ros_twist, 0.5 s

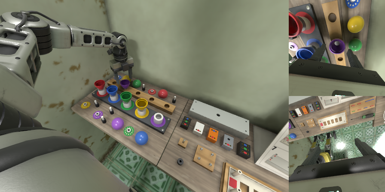R 265 -305 1211, 0 0 -100, 0 -100 0, 110. L 488 427 910, -1 0 -100, 93 -38 0, 69. Base. Head 33 46. Camera 108 44 1314, 58 38 -72, 55 -84 0

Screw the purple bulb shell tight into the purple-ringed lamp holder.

right_twist: {linear: {x: 0.000, y: 0.000, z: 0.000}, angular: {x: 0.00, y: 0.00, z: 0.00}}
right_gripper: {position: 0.110}
left_twist: {linear: {x: 0.000, y: 0.000, z: -0.035}, angular: {x: 0.00, y: 0.00, z: 0.00}}
left_gripper: {position: 0.069}
cmd_vel: {linear: {x: 0.000, y: 0.000}, angular: {z: 0.000}}
head: {pan: 0.00, tilt: 0.00}
